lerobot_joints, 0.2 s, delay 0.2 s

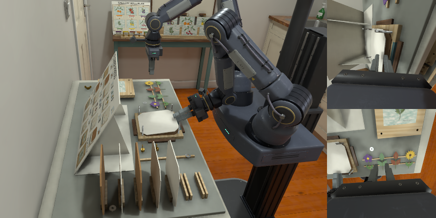R joints -17 21 -25 101 -13 57 1, 443 -277 160, 0 0 -100, -2 -100 0, 20. L joints -47 67 12 131 -120 82 78, 368 -35 55, 88 -2 -47, -47 1 -88, 14. Torso joints 533. Base. Camera 635 825 656, -20 -82 -53, -98 19 7
{"right_j1.pos": -16.7, "right_j2.pos": 21.2, "right_j3.pos": -25.3, "right_j4.pos": 101.4, "right_j5.pos": -13.0, "right_j6.pos": 57.1, "right_j7.pos": 0.9, "right_grip.pos": 18, "left_j1.pos": -47.5, "left_j2.pos": 66.7, "left_j3.pos": 11.6, "left_j4.pos": 131.3, "left_j5.pos": -120.3, "left_j6.pos": 81.6, "left_j7.pos": 78.0, "left_grip.pos": 13, "t1.pos": 532.9, "forward.pos": 0.0, "left.pos": 0.0, "turn_left.pos": 0.0}

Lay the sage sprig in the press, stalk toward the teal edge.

{"right_j1.pos": -16.7, "right_j2.pos": 21.3, "right_j3.pos": -25.3, "right_j4.pos": 101.4, "right_j5.pos": -13.0, "right_j6.pos": 57.1, "right_j7.pos": 0.9, "right_grip.pos": 18, "left_j1.pos": -49.0, "left_j2.pos": 67.5, "left_j3.pos": 13.0, "left_j4.pos": 132.3, "left_j5.pos": -118.2, "left_j6.pos": 83.1, "left_j7.pos": 79.5, "left_grip.pos": 13, "t1.pos": 532.9, "forward.pos": 0.0, "left.pos": 0.0, "turn_left.pos": 0.0}
